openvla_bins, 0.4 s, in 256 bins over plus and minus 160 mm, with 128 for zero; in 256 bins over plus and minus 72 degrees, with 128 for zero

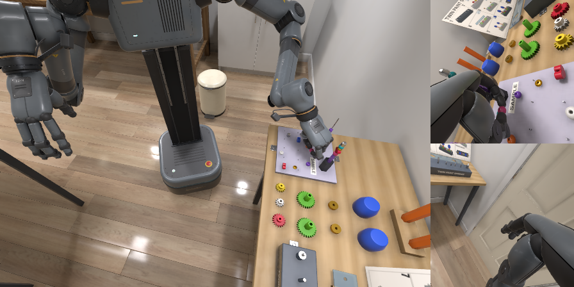R -348 -29 474, 2 58 81, 21 79 -57, 96, tips 17 -13 122, 29 106 124, 6 107 125, -18 107 121. L 338 26 704, 28 53 80, -44 -67 60, 1, tips 16 -33 107, 25 -57 109, 6 -44 65, -13 -41 58. Base. Camera 639, -2 -58 -81

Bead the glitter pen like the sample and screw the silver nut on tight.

128 128 128 128 128 128 255 128 128 128 128 128 128 128 128 128 128 128 128 130 93 84 128 128 128 0 128 128 128 128 128 128 128 128 128 128 128 128 128 128 128
